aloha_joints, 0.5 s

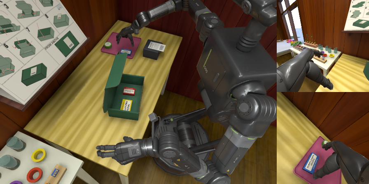R joints 87 89 -101 105 55 -44 49, 441 -506 87, 4 -1 -100, 96 -29 4, 93, tips 15 -8 124, 24 101 126, 7 101 126, -10 40 66, -21 39 60. L joints 18 29 -1 126 22 -68 55, 523 249 202, 54 -43 -72, -82 -44 -35, 96, tips 15 12 123, 24 -106 124, 6 -106 126, -10 -40 66, -21 -39 59. Torso joints 289. Base. Camera 469 470 852, -8 -58 -81, -100 9 4
[0.307, 0.505, -0.016, 2.191, 0.380, -1.183, 0.954, 1.00, 0.015, 0.012, 0.123, 0.024, -0.106, 0.124, 0.006, -0.106, 0.126, -0.010, -0.040, 0.066, -0.021, -0.039, 0.059, 1.518, 1.560, -1.763, 1.836, 0.969, -0.764, 0.862, 0.97, 0.015, -0.008, 0.124, 0.024, 0.101, 0.126, 0.007, 0.101, 0.126, -0.010, 0.040, 0.066, -0.021, 0.039, 0.060, 0.289, 0.000, 0.000, 0.000]

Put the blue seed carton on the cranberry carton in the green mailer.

[0.304, 0.504, -0.016, 2.190, 0.379, -1.179, 0.953, 1.00, 0.015, 0.012, 0.123, 0.024, -0.106, 0.124, 0.006, -0.106, 0.126, -0.010, -0.041, 0.066, -0.021, -0.039, 0.060, 1.475, 1.480, -1.913, 1.772, 0.798, -0.625, 1.050, 0.97, 0.016, -0.008, 0.125, 0.024, 0.101, 0.126, 0.006, 0.101, 0.126, -0.010, 0.041, 0.066, -0.021, 0.039, 0.060, 0.290, 0.000, 0.000, 0.000]
